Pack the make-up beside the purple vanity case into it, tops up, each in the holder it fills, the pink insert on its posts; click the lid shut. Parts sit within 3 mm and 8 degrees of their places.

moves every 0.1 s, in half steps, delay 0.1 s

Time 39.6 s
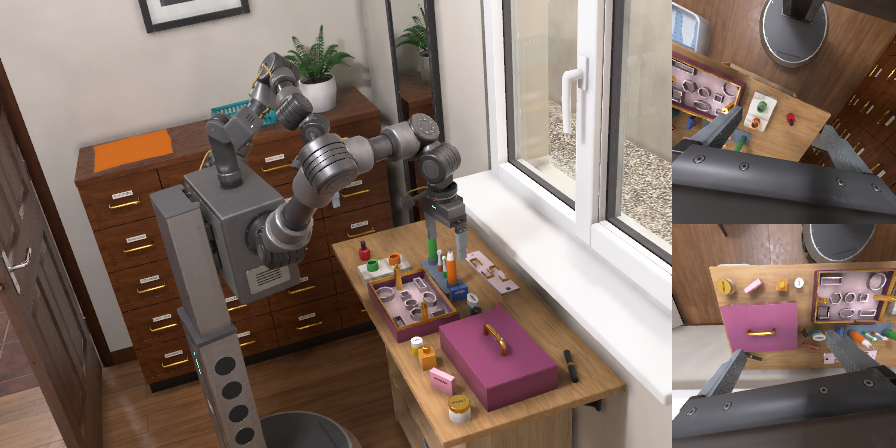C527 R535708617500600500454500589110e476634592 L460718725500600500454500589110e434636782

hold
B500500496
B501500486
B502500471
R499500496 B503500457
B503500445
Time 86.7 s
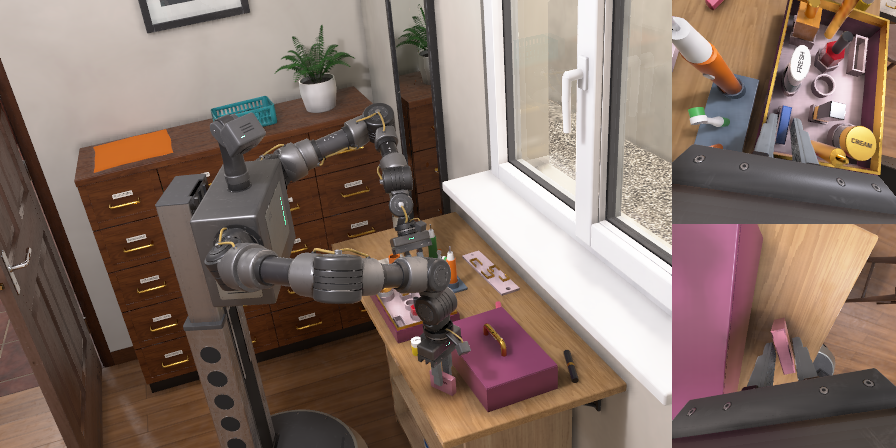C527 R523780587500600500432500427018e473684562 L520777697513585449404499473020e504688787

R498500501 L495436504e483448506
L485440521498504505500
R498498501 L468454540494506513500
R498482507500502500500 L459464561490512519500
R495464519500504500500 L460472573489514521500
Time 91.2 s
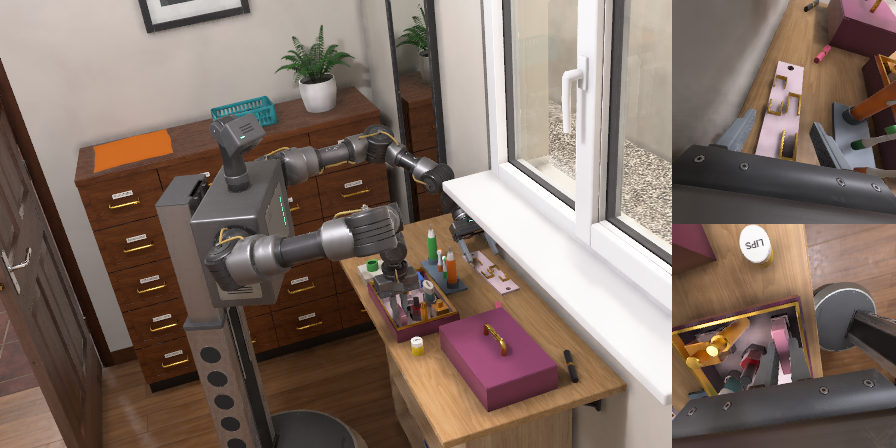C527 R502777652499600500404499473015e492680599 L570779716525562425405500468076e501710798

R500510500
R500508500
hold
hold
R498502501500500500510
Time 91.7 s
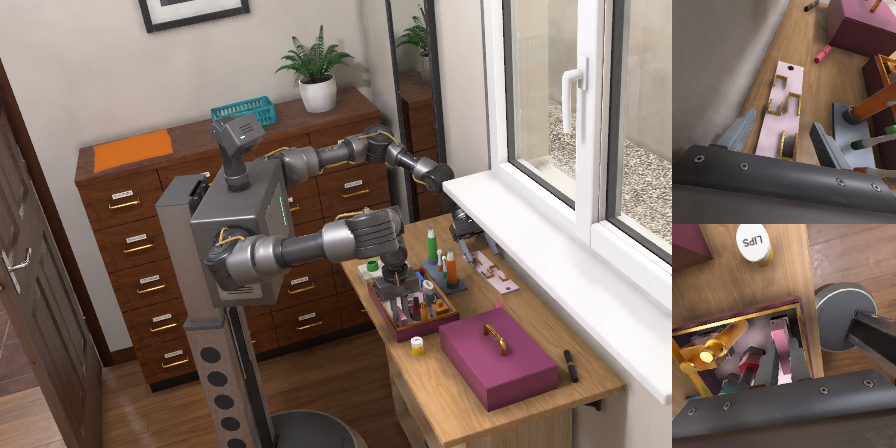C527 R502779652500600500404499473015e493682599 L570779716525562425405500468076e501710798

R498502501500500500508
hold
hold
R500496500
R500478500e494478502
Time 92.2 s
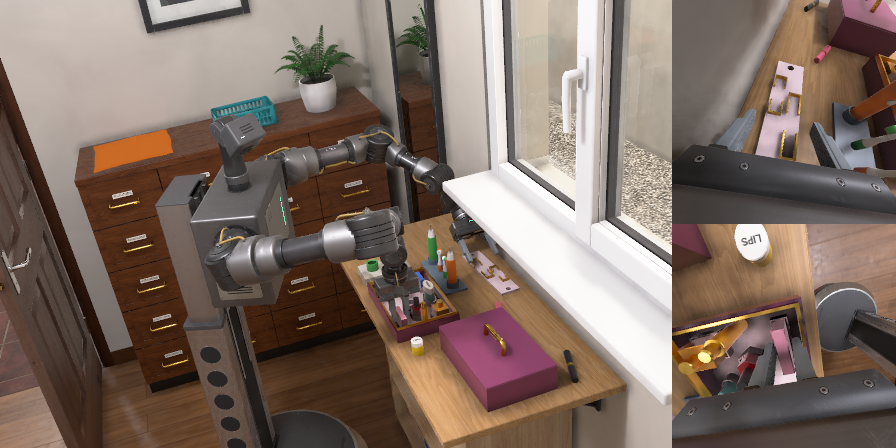C527 R502779652500600500404500473023e493682599 L570779716525562425405500468076e501710798

R501458497
R504440483
R510436464500502500500
R523458427500504500500
R532488400500506500500
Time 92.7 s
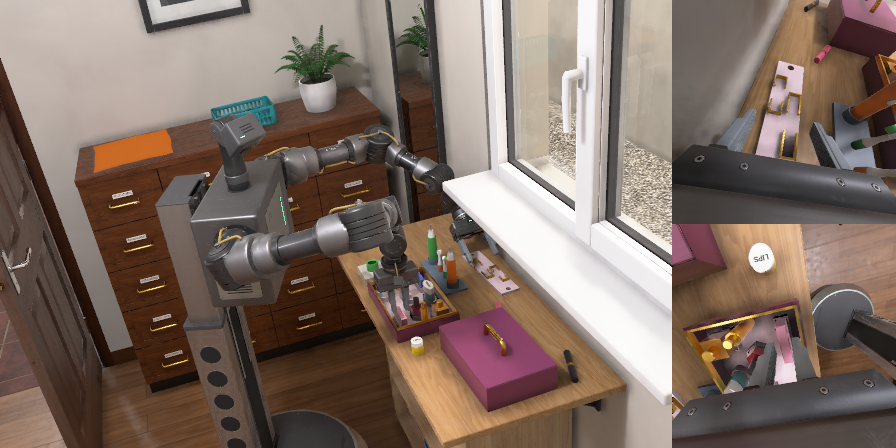C527 R503769649500600500404500473023e489674595 L570779716525562425405499468076e501710798

R537516385500506500500e467512414
R534528393e469516426
R523532427499504498500
R511530461499502498531
R504518488
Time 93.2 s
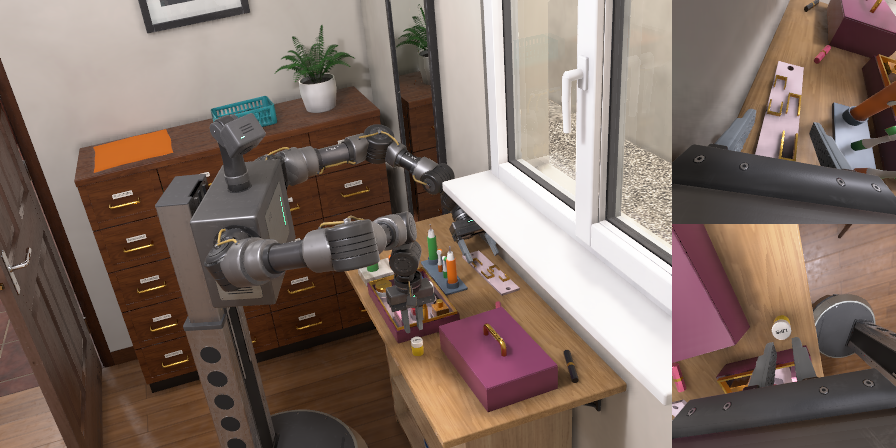C527 R510772626500600500403500477023e482676578 L570779715525562425405500468076e501710798

hold
hold
R500500500
hold
hold
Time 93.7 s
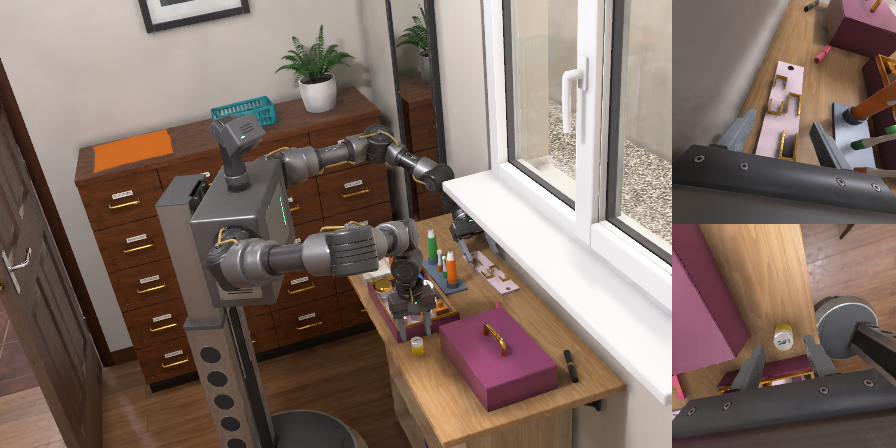C527 R511774624500600500403500477054e482678577 L570779715525562425405500468076e501710798

hold
R500518500
R501534502
R500542500501500502500
R500534500501500502483
R500522500
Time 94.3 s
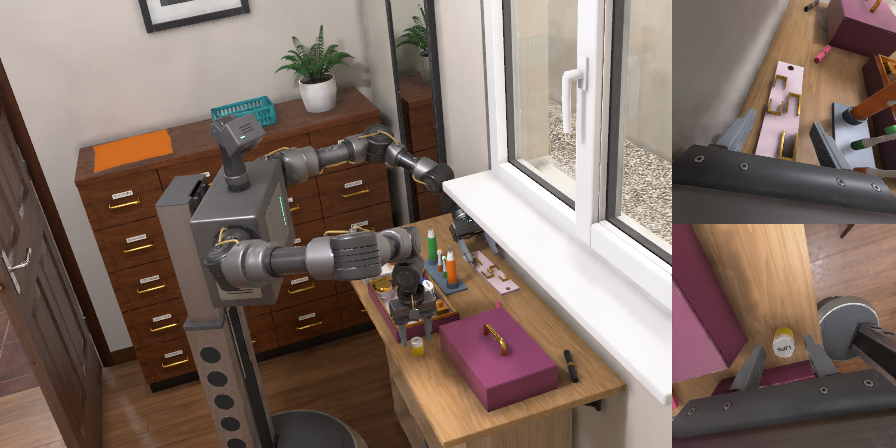C527 R511780624500600500403500477054e484681577 L570779715525562425405500468076e501710798

R499510503500500500460
R498502501500500500460
R500500500500500500461
hold
R500498500
R498486501
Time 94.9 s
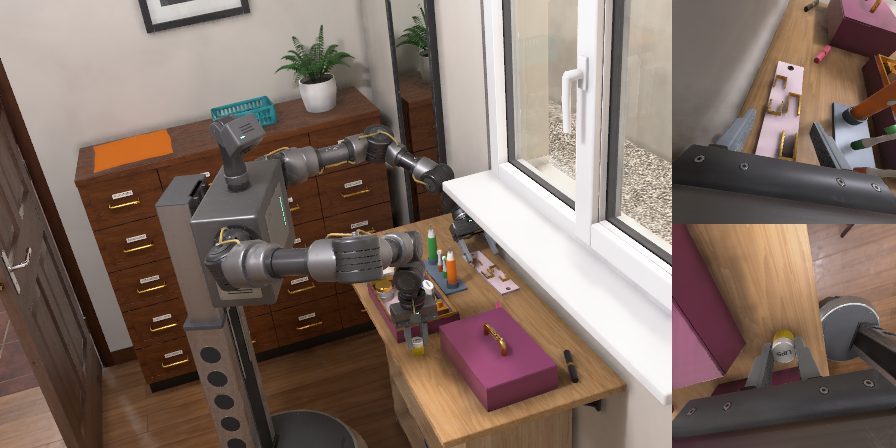C527 R511782624500600500403500477029e484684578 L570779716525562425405500468076e501710798

R494468507500502500500
R481440522498506501500
R465420542496508501500e494438524
R455416556497508503500e497436536
R458424568498504505500e502440549
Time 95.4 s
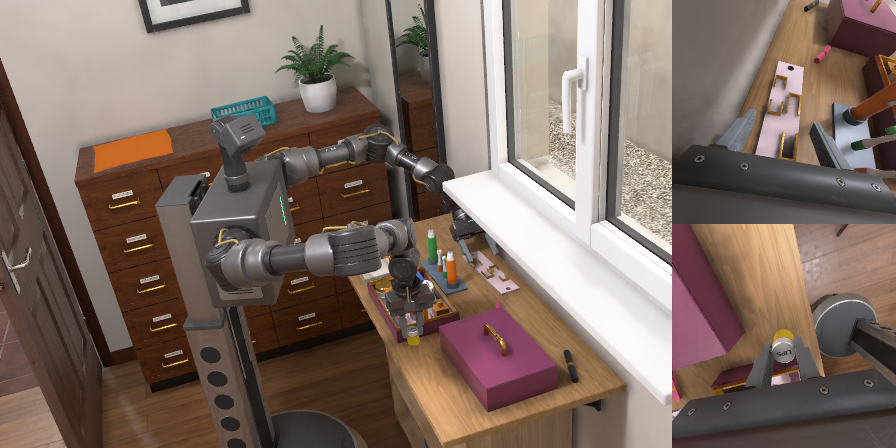C527 R508772628499600499402499480029e483677579 L570779715525562425405500468076e501710798

R464436591498500505500e513450572
R475450617500496504500e523460598
R496480634501494502500e535486617 L500500500
R519512638502494499500e540512620
R537540623503494497500e540534613
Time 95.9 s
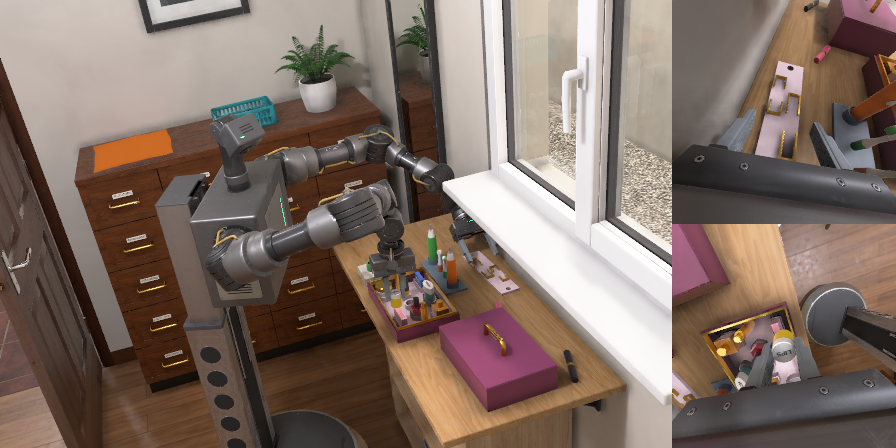C527 R501759651497600498402497480029e487666598 L570779715525562425405500468076e501710798

R543554599504492494500e532542593
R541560568504492494500e524544568
R533558545503492497500
R519548523501494497500
R509536507
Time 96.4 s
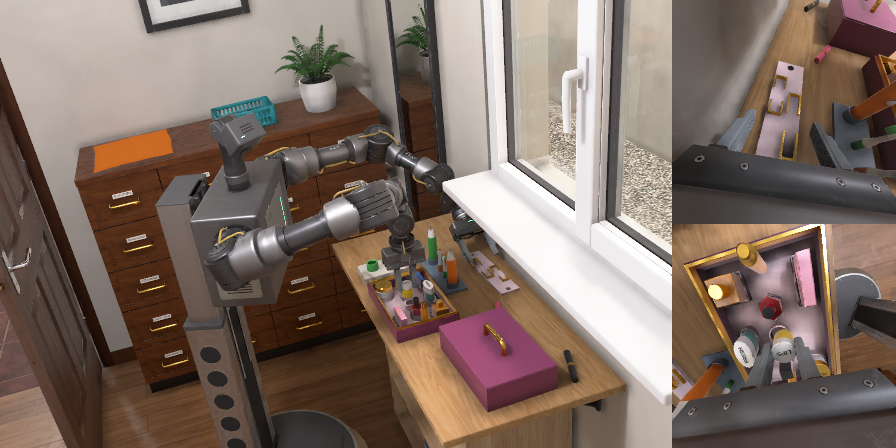C527 R510770673499600500403499474029e495675620 L570779715525562425405500468076e501710798

R502520499
R501508497
hold
hold
hold
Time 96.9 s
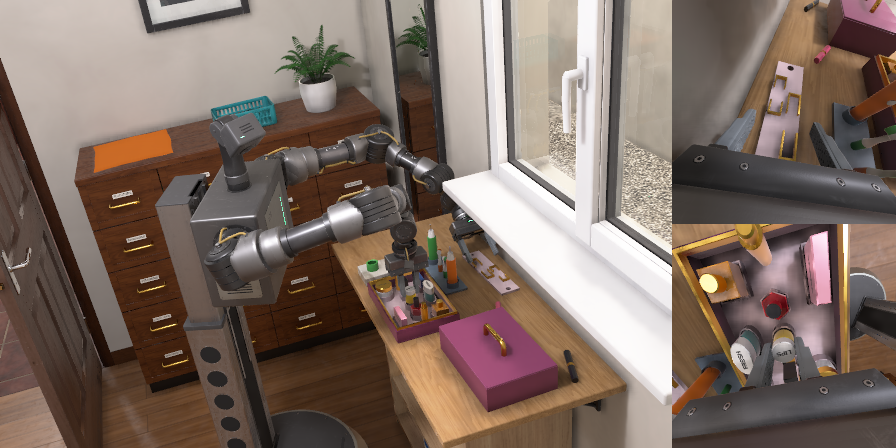C527 R511775674500600500404500473029e496679621 L570779715525562425405500468076e501710798

R500500500
R500504500
R500506500
R498508501
R500510500
R499510498
R499510498
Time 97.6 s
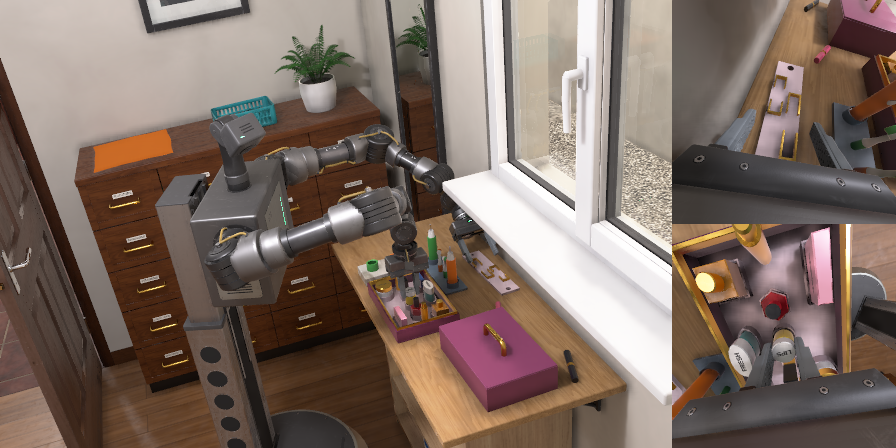C527 R511777674500600500404500473029e496680621 L570779716525562425405500468076e501710798

R499510498
R500512500
R500510500
R500510500
R500510500
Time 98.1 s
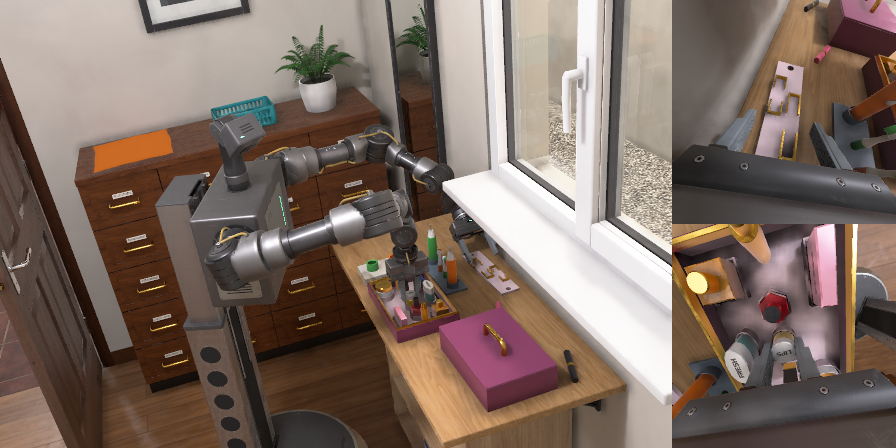C527 R511779674500600500404500473029e497682622 L570779716525562425405500468076e501710798

R500508500
R500504500
hold
hold
R500502500498500501513 L507514480
L513528463
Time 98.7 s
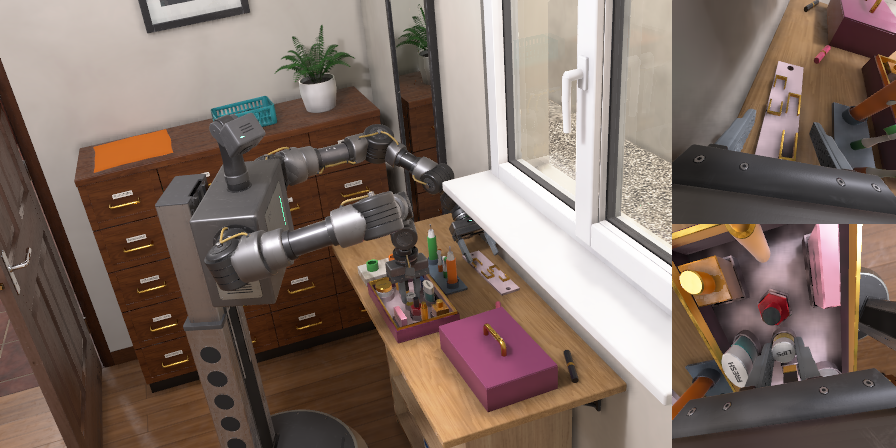C527 R511781674500600500404500473029e497683622 L570779715525562425405500468076e501710798

L515536451
R499496498 L515530460500500500489
R499476498 L508518476
R499454498 L503506490499500498460
R506430489 L500500500499498498460
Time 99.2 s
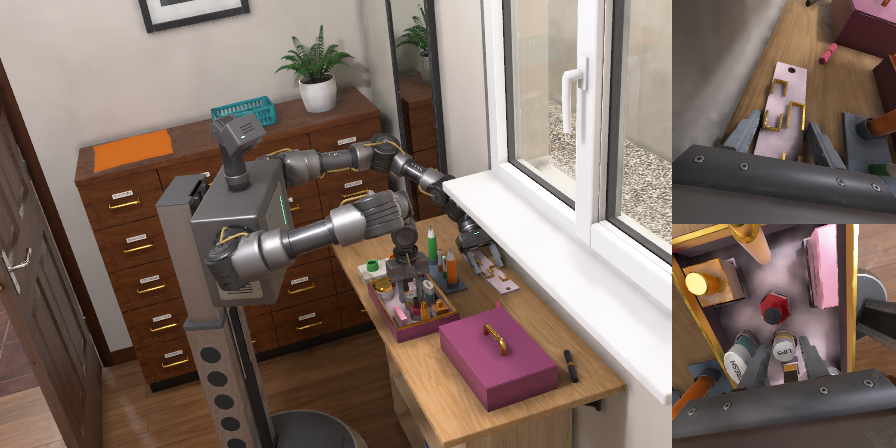C527 R511778674500600499404499473042e497682622 L573786707525562425405499468059e504715789

R517418472 L498500501500500500490
R541420439e476440449 L500500500500500500490
R559436409500500500494e477454434 L500500500500500500490
R573454388e478468427
R578464380e480480431 L500498500
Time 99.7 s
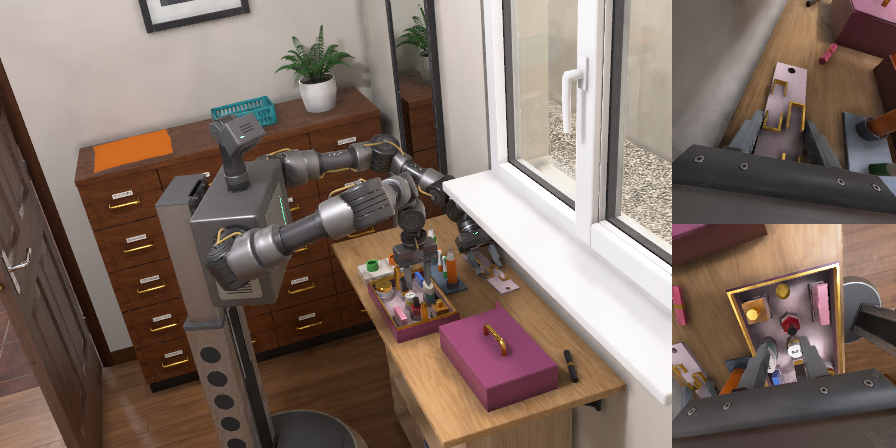C527 R519762662500600499404500473041e492670613 L572786707525561425405499468057e504715789

R579474377500498500500e482486443 L496490512
R579480377 L489480528
R579484377500498500500 L478470547497498499500
R579486377 L469468559494498500500
R581486376499498498500 L464464574491498504500e459478576
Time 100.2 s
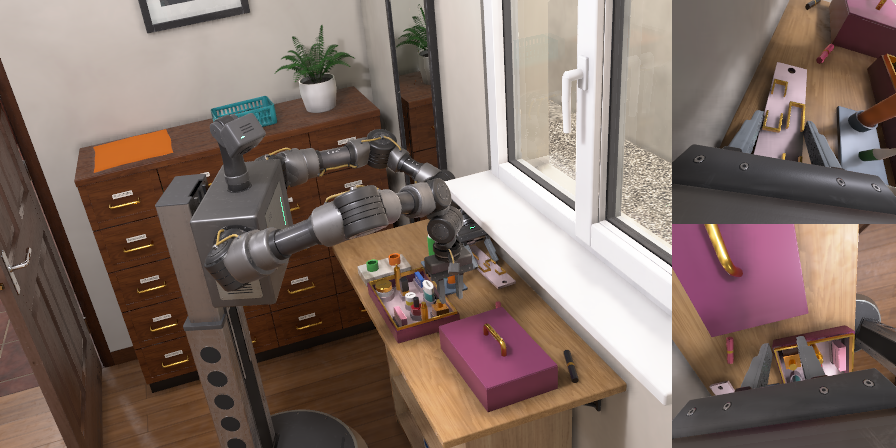C527 R538756632499600500404499472036e488668600 L570782713526561425406500467057e502713794

R578488380 L463462581488498507500e454476576
R574492388e518532519 L466460579490498506500e453478572
R564500400 L466458573491500505500e452478564
R545510433 L462446573500500504500
R526516462 L455426571508502503500
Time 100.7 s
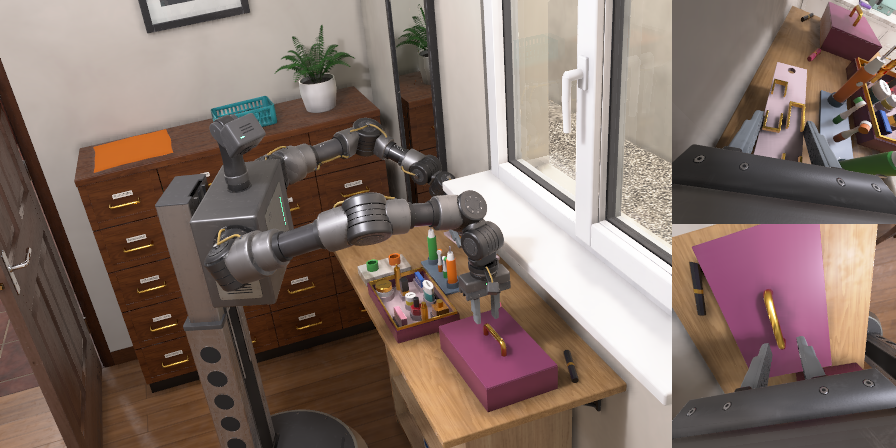C527 R555754605500600500404500471036e491673601 L562773731525556421406493465057e492708812

R508514486 L441404553514504499500
L431388527516506496500
L426394492510506494500
R500500500 L424408465504508494500
L424434443499510496500
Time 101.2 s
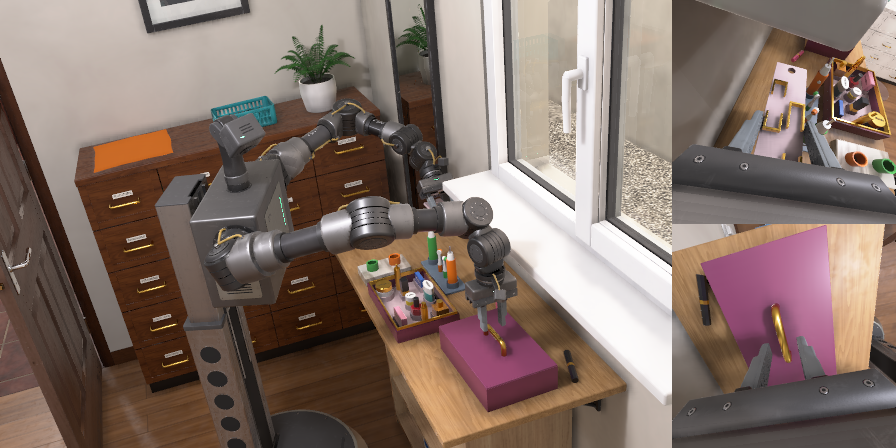C527 R556756602500600500404500471036e493677603 L547750739525562426405499467057e479693825

L425454435497512499500
L425472424497514499500e504482494
R500500500500498500500 L425482417497514499500e515484483
L428492408496512501500e527488475
R500500500 L429500401497510503500e538496466
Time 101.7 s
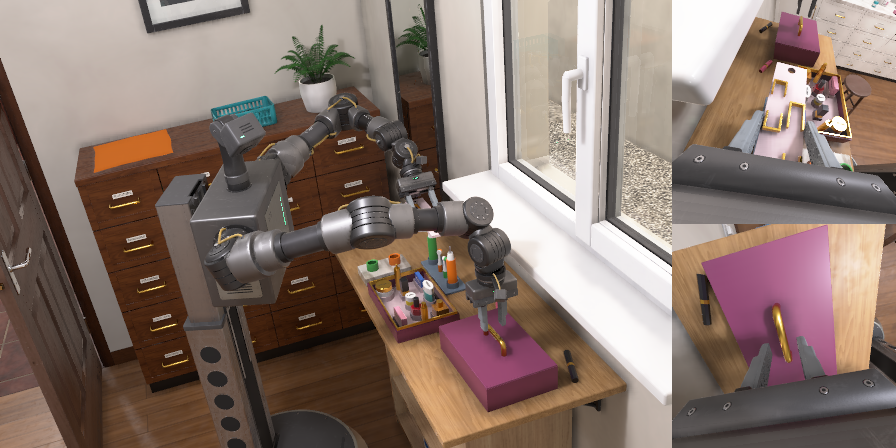C527 R557756602500600499404500470036e493677603 L529742722518561423403500477057e477688825

L435510388495510504500e556500446
L442520377e570498426
L449530368497502503500
L460538363501498502500
L473546369502492499500
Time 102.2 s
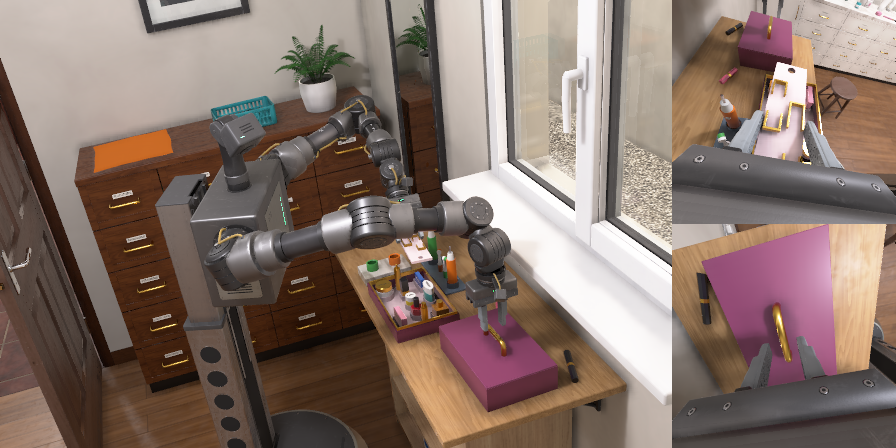C527 R557756602500600499405500470036e493677603 L515746694513559421402497481057e491687811

L483552378505486496500e575516368
L490552414505486496500e553520394
L495548448505490496500e533524429
L501542480e516530468
L500532496e507528491
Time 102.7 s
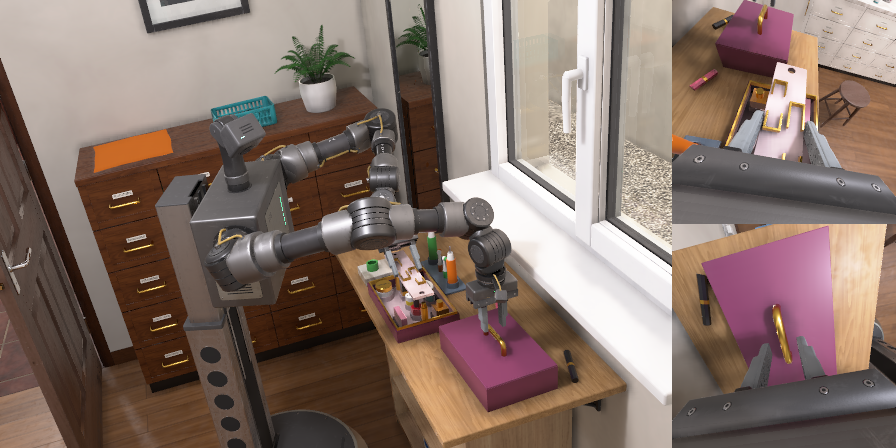C527 R557757602500600500405500470036e493677603 L511758672521562424404499473057e505692785

L501518502e503516497
Le500508504
L500502500
hold
hold
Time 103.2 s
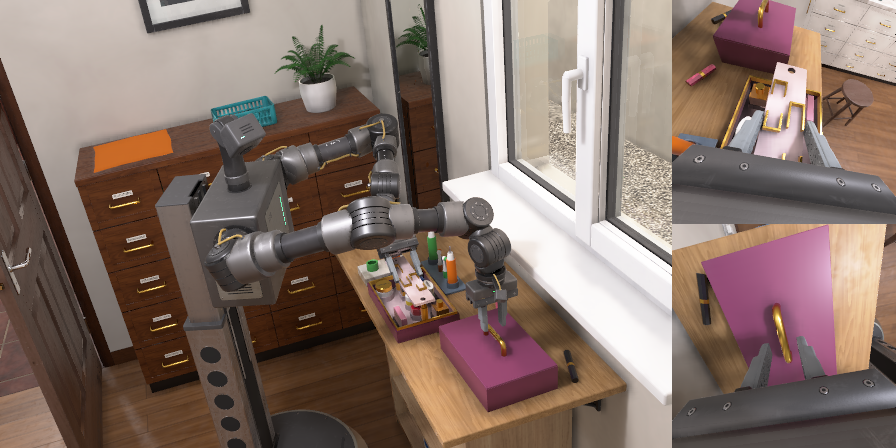C527 R557757602500600500405500470036e493677603 L512761672521562424404500473057e506696784

hold
hold
L501498502
hold
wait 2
L499500498
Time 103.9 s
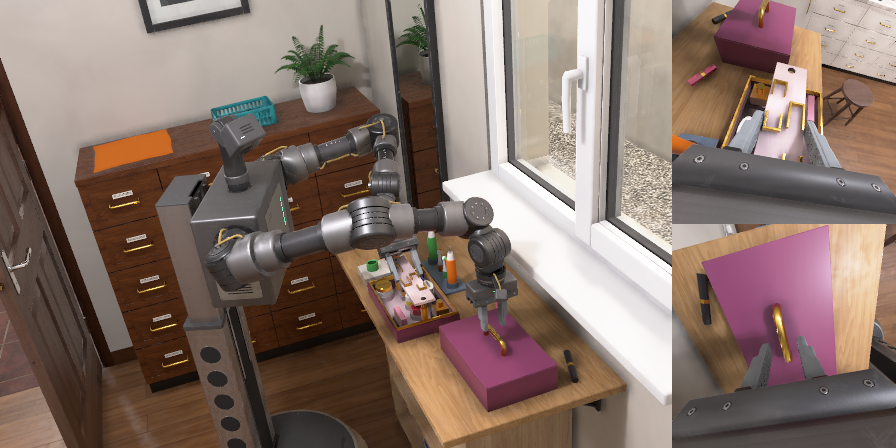C527 R557756602500600500405500470036e493677603 L512761673521562424404500473057e506696784

L499504498497500499500
L499506498
L498510501
L498510501
L500510500
L500510500
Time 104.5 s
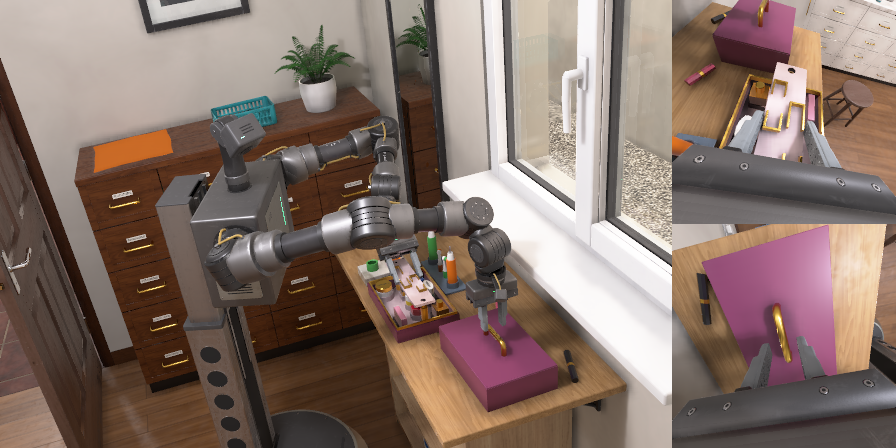C527 R557756602500600500405500470036e493677603 L512763672521561424404500473057e506698784

L500510500
L500512500
L500510500
L498508501
hold
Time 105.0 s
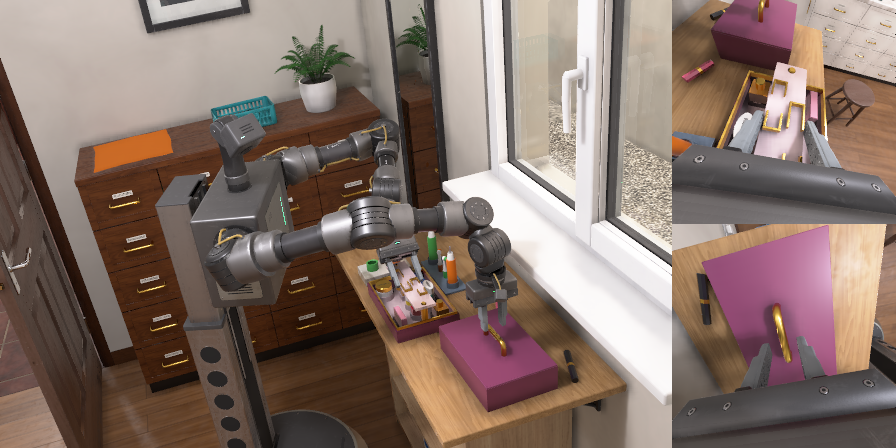C527 R557756602500600500405500470036e493677603 L512766672521561424404500473057e507701784

hold
R500520500 L500502500500500500513
R503538501
R503548501e510540494
R502540499500500500483 L499496498
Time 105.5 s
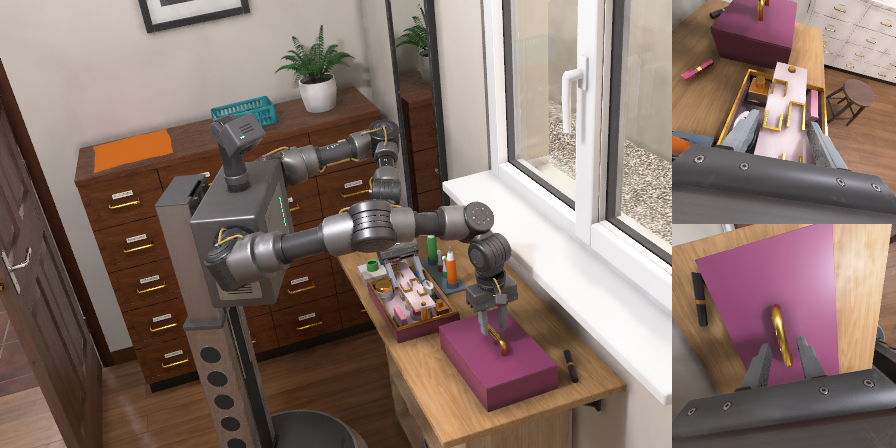C527 R557761602500600500405500470036e493679603 L512766672521561424404500473070e507701784

R499524498 L500480500e499476498
R499510498500500500464 L498464505
L493452531507500502500
R498500501 L488456563517500504500
L481466600537500512500
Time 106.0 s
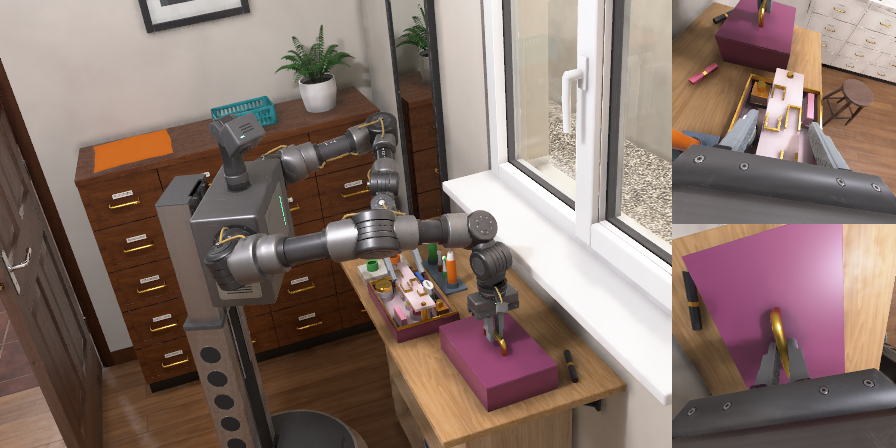C527 R557765602500600500405500470013e494684602 L511760675521563425404500473070e506695785

R498498501 L477478629558500518480e458356512
R489486500500502500500 L473484648577500522500e454344481
R473474497500506500500 L473488656587500524500e455356462
R435466493500520500500 L472488655582500524500e461388455
R402466491502532499500 L473486646573498521500e469414458
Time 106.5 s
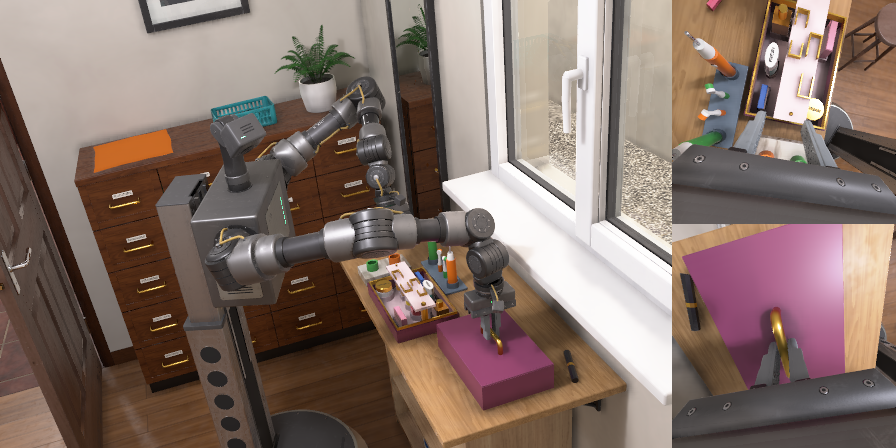C527 R554763602500600499404499473013e493682599 L506755707509594467404500474050e496666787

R389482491502536499500 L477488618555498515500e478444472
R403502493502530499500 L481492584536500510500e485468484
R437524497501520502500 L491498549519500505500
R471530498 L499500524
R494522502
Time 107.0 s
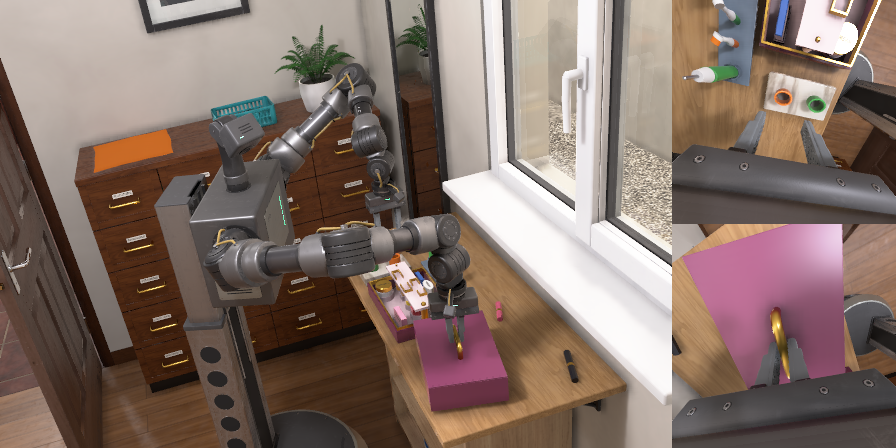C527 R534763600501600499400501496013e480677575 L502753729500600499404500473050e491653783

hold
R498498501
hold
hold
hold
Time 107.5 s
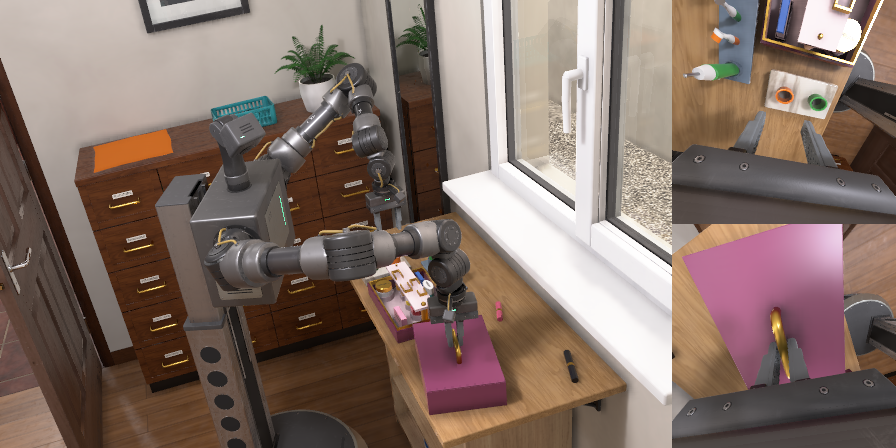C527 R533765600500600500400500496013e481679574 L502753729500600500404500473050e491653782

R500500500500500500511
hold
R498500501
hold
R500500500500500500540
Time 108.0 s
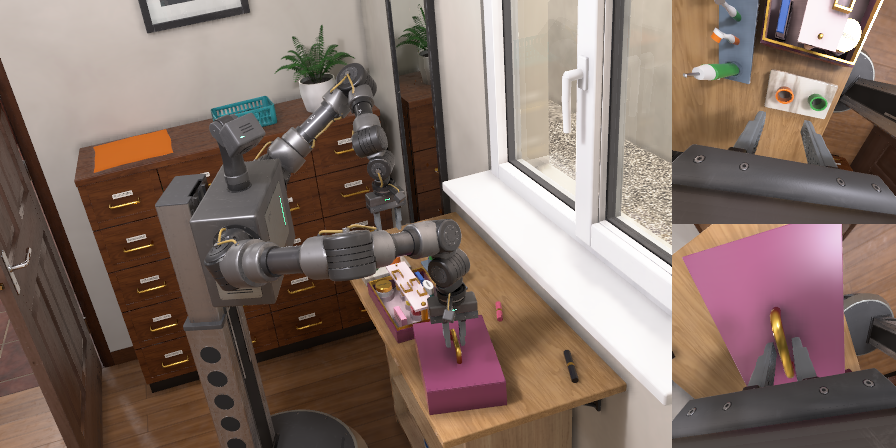C527 R533765600500600500400500496024e481679574 L502753729500600500404500473050e491653782

R500486500500500500540
R499470498500500500540
R497448499500500500540e488454509
R499436498500498500540e487442516
R514442499496484500530e497448531
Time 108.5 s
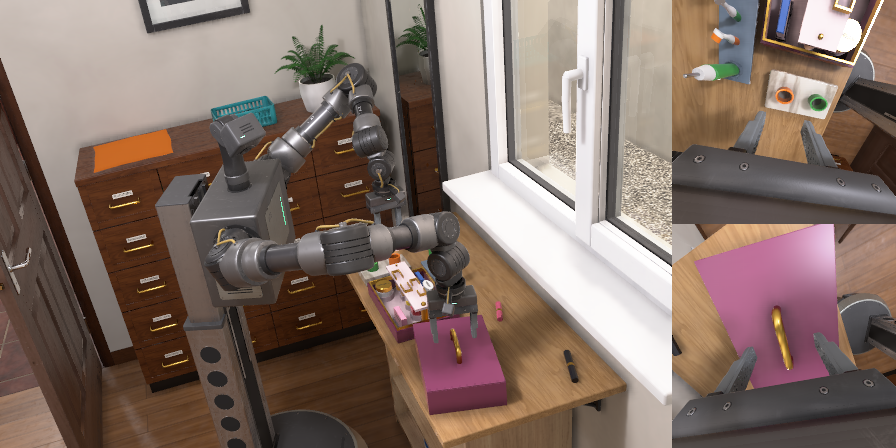C527 R533759600500600500400500496088e480675575 L502753729500600500404500473050e491653782

R536462494489468498500e512468549
R568490489478446493500
R599512483467432487500
R617532480459424482500e548528580
R621546481457426478500e547556559
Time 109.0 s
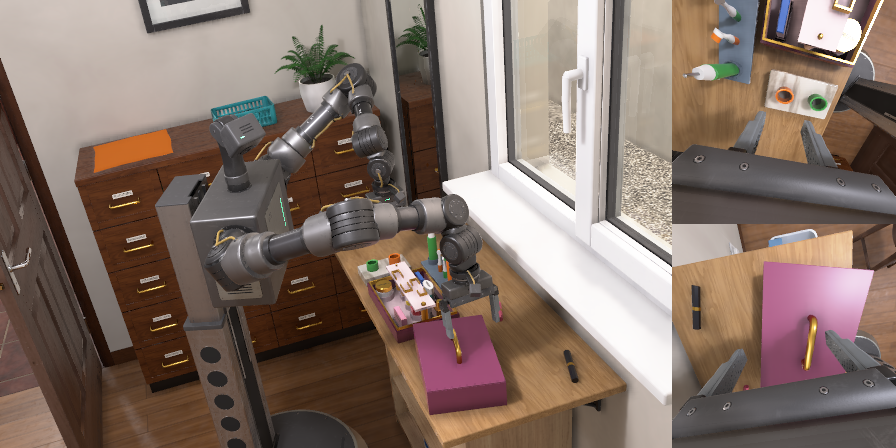C527 R547754597508599485408501460110e484668587 L502753729500600500404500473050e491653782

R617556480461430477500e536570531
R606562480467432476500e527578504
R587568481476434477500e511580468
R571576483489438476500e496586435
R558574490504444473500e480586409
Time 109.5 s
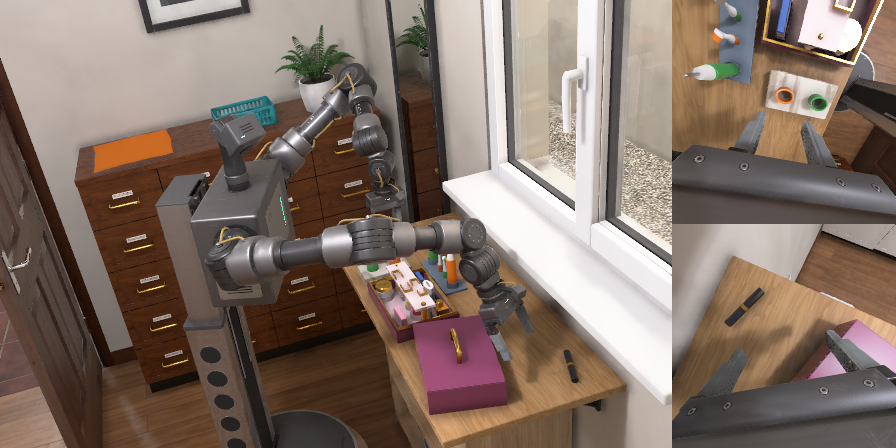C527 R572768593537589473445497417110e492684594 L502753729500600500404500473050e491653782

R553564499516452470500
R561538508512454470500
R571512518500458472500
R567494519488468475500
R554488513482476477500
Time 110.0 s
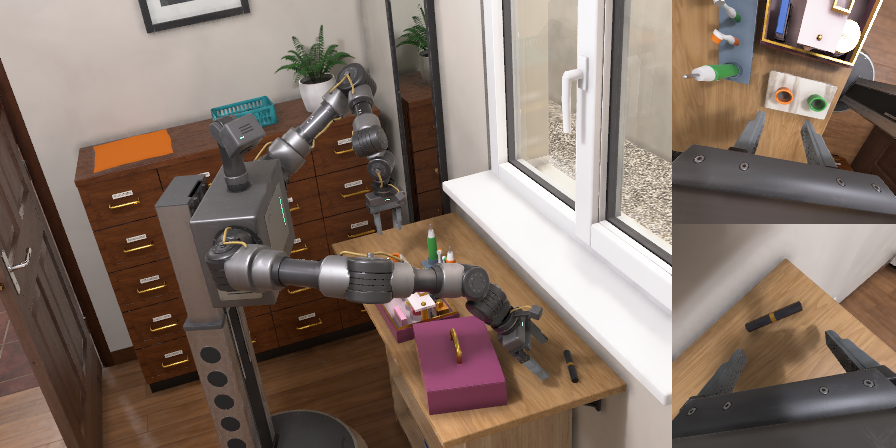C527 R587778594561579495481508402110e489699581 L502753729500600500404500473050e491653782

R538492505484486481500
R532500498490492485500
R523510498495496491500
R516512498
R507510502
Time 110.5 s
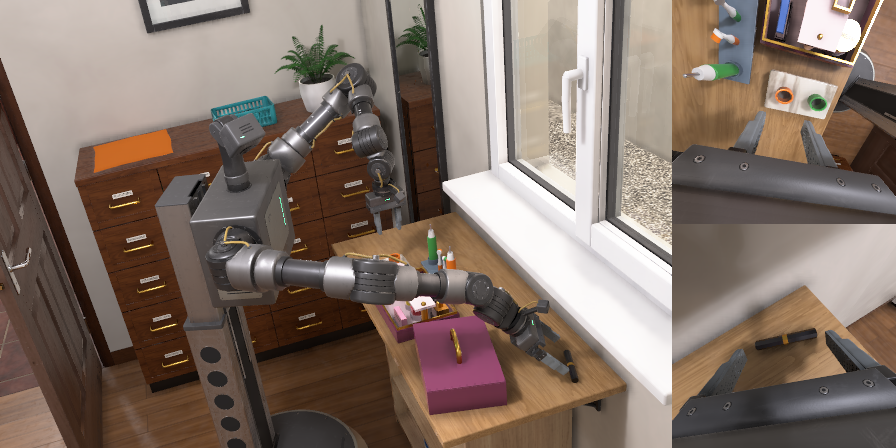C527 R595778594570571494491500400110e491703584 L502753729500600500404500473050e491653782

R503504501
hold
hold
hold
R514510499
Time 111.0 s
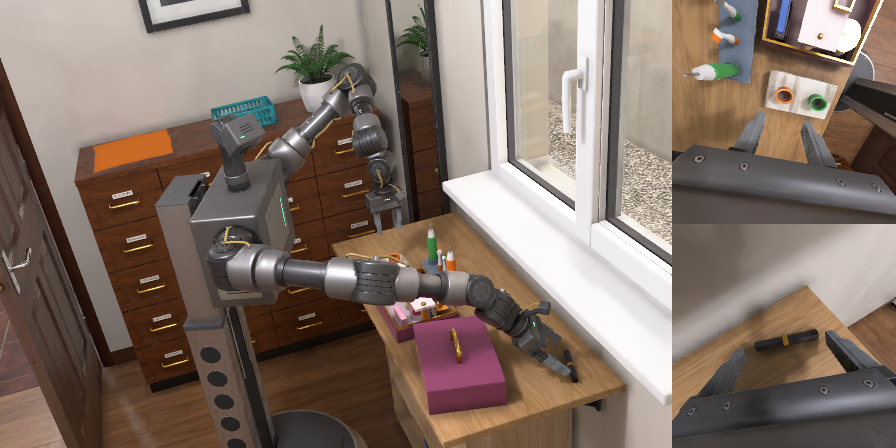C527 R596779595570571494491500400110e491704585 L502753729500600500404500473050e491653782

R526522496
R531530497
R526526496
R516516498
R506506498500500500460
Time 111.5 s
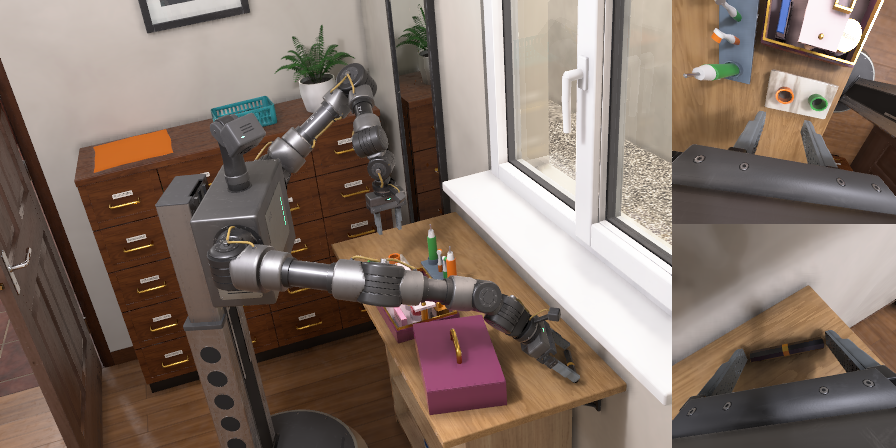C527 R602784594570571494491500400110e494711593 L502753729500600500404500473050e491653782

R500502500500500500460
R499500498500500500460
hold
R500500500500500500490
R500500500500500500490
R497498499500500500490
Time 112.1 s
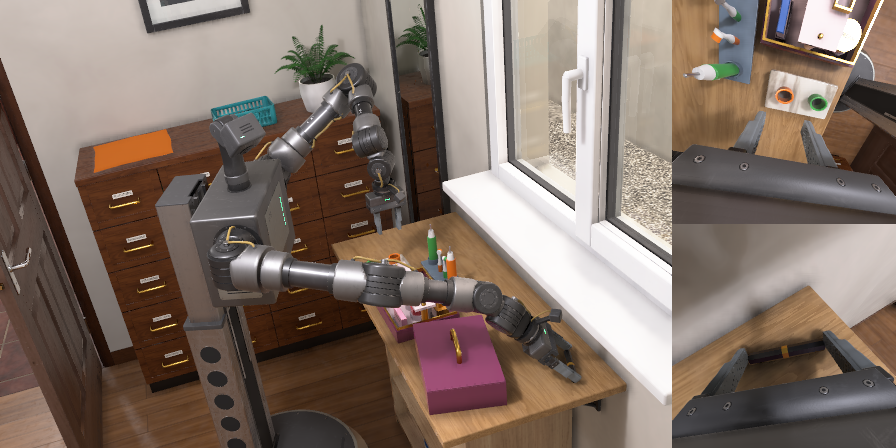C527 R602784594570571494491500400104e494712594 L502753729500600500404500473050e491653782

R487490501
R474478506503500501500e487474456
R457472523513502512500e488460458
R442470539523504521500e487456460
R427478550526504524500
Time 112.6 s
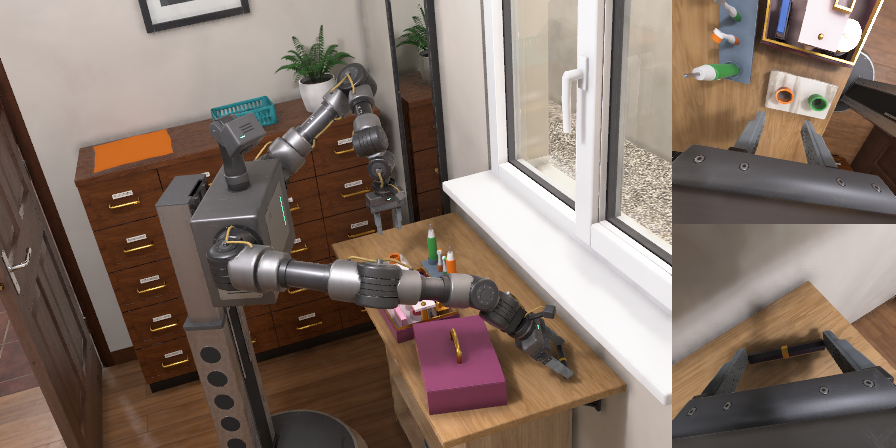C527 R596780596568574497490505401104e492708588 L502753729500600500404500473050e491653782

R419484551522500517500
R418488549511496506500
R423480551502490493500
R431468561489484487500
R436458572482480486500
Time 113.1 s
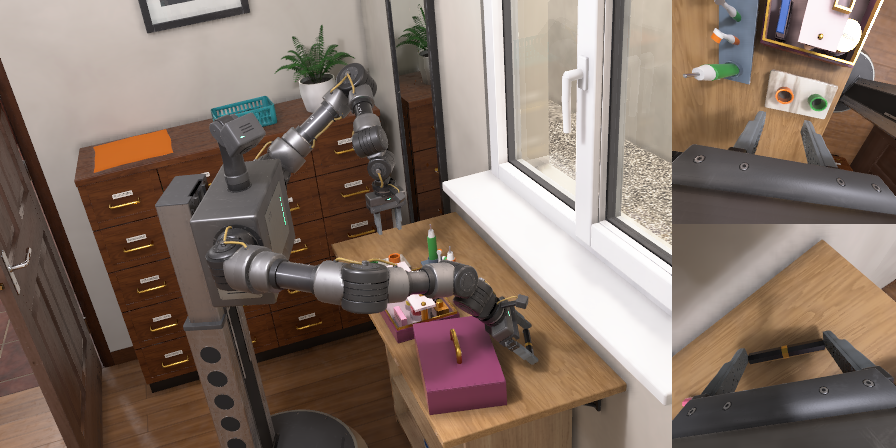C527 R578776608563577506492514401104e486700575 L502753729500600500404500473050e491653782

R440456579479482491500e498454507
R442458578482486492500e505454519
R439458580487488494500e507456523
R433462577492488495500e507462523
R428464579497488497500e508466525
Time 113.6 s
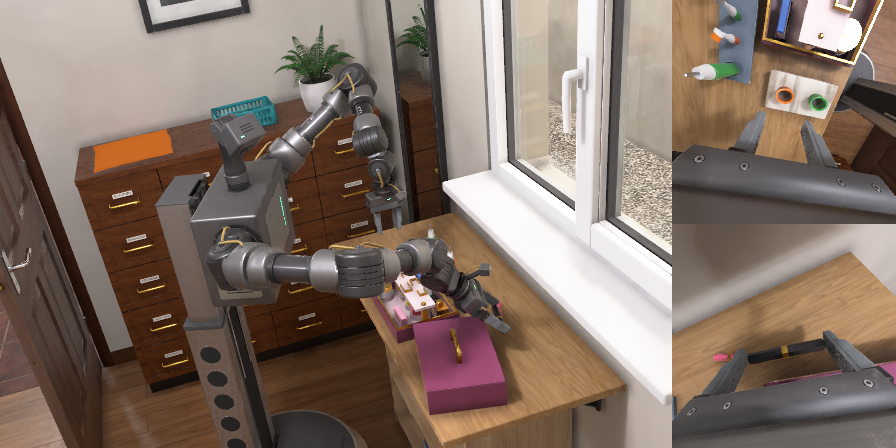C527 R564766626569573504506500400104e484691575 L502753729500600500404500473050e491653782

R422466582499490498500e510466531
R411466590502490499500e510460537
R399468599504488499500e515454554
R390470603504486499500
R388472603502486499500
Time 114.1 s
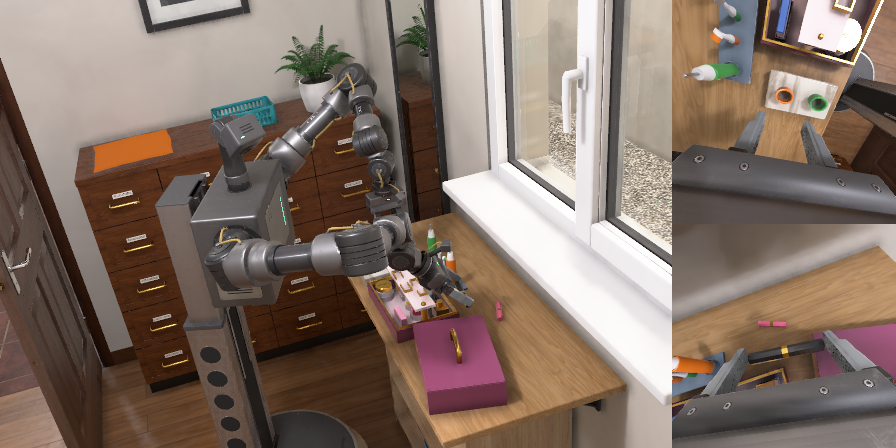C527 R544758647570571511515501401104e487682583 L502753729500600500404500473050e491653782

R384476605501484502500
R383482603501484502500e515436634
R386488598499486503500e497414669
R392496587498492501500e483412689
R418512560e479444667
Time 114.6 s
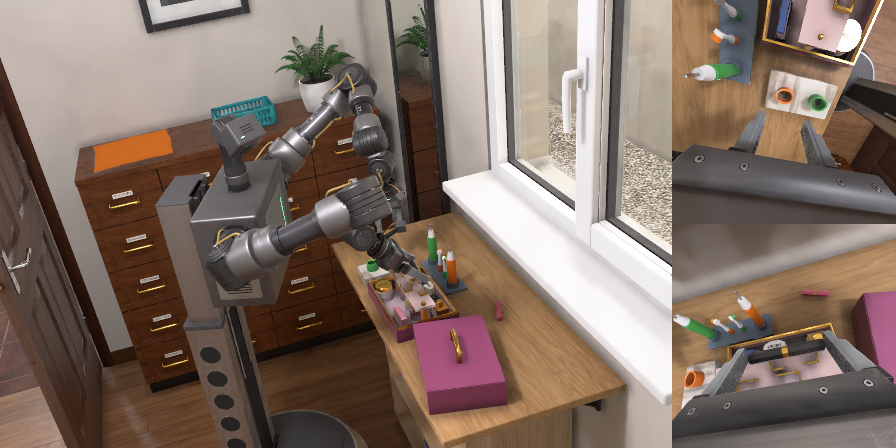C527 R517753671568570520527502404104e490667610 L502753729500600500404500473050e491653782

R447526535497500499500e481478629
R477534513e489498583
R493534503e497506548
R499520498
R500508500
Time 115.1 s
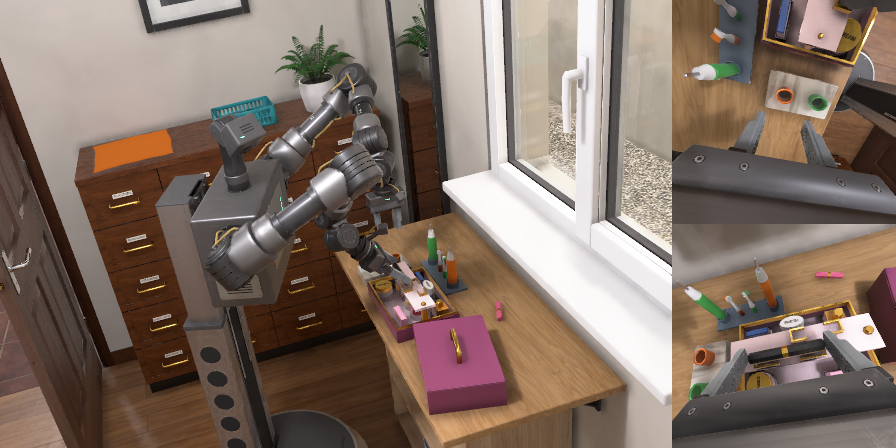C527 R508759678568570519527500404104e487660638 L502753729500600500404500473050e491653782

hold
hold
hold
hold
hold
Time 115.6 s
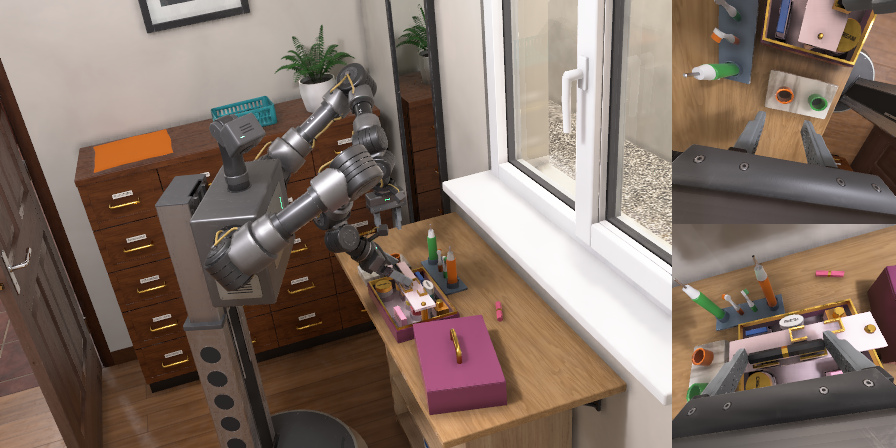C527 R508759678568570520527500404104e487661639 L502753729500600500404500473050e491653782

hold
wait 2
R501496497496502512500
R501492497492502524500
R501486497492500529500
R499488498495500526500
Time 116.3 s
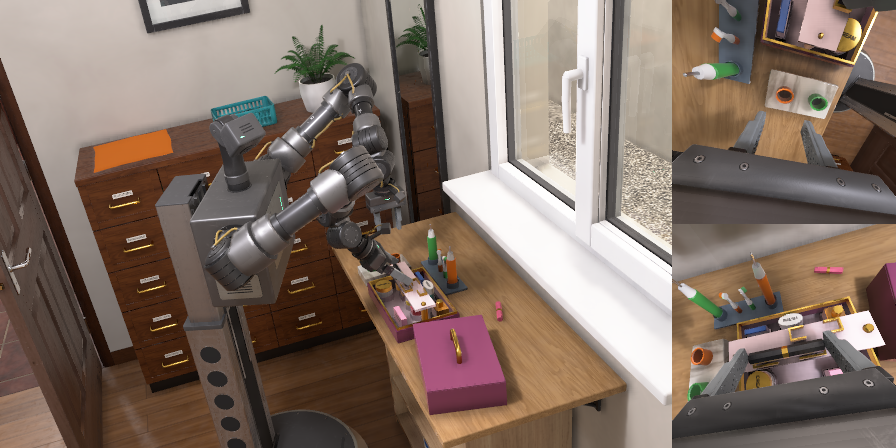C527 R508759678564575517526500403104e488660633 L502753729500600500404500473050e491653782

R500498500498500516500
R501510502498500507500
R501512502
hold
hold
